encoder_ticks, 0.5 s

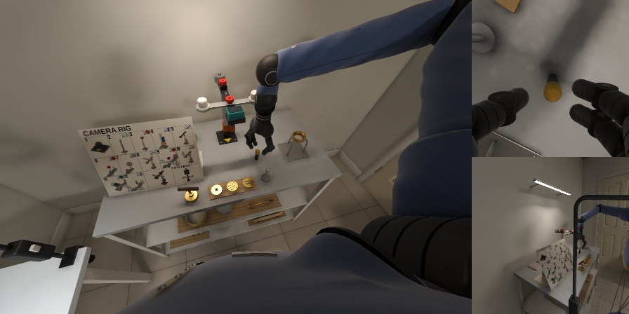R joints 111 46 -119 126 -71 4 137, 603 -240 90, -1 -1 -100, 86 51 -1, 46, tips 0 -36 176, 15 33 178, -15 33 178. Torso joints 634. Base. Camera 130 -23 663, 61 -13 -78, -22 -98 0
3309,2568,695,3487,1237,2091,3607,46,0,-36,176,15,33,178,-15,33,178,634,0,0,2048

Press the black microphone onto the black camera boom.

3284,2566,689,3483,1249,2062,3604,31,0,-28,176,15,23,178,-15,26,178,634,0,0,2048
